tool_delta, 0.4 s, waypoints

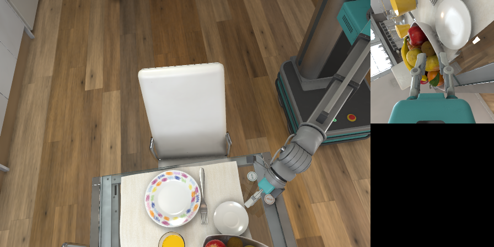R 123 891 187, -64 58 -51, 46 82 35, 20. Camera 1006, -8 88 47, 100 9 0

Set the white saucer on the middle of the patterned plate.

R501559542502500500500
